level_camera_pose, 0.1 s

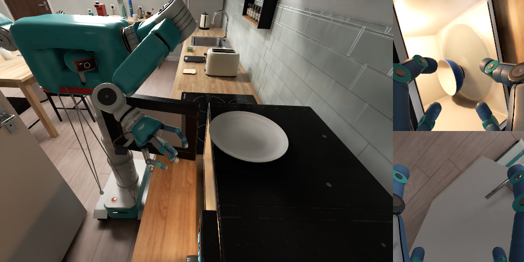R -1110 176 552, 0 100 0, 100 0 -1, 126, tips 0 -73 123, 72 0 123, 0 72 123, -72 0 123. L -45 359 329, 75 59 -31, -65 58 -49, 64, tips 0 39 123, 39 0 123, 0 -39 123, -39 0 123. Camera 1510, 3 64 77, 100 -4 0
R223544388500600500600500499126t500500500i500500500m500500500r500500500 L489590332575559469435558451064t500500500i500500500m500500500r500500500

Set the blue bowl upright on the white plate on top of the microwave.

R223539388
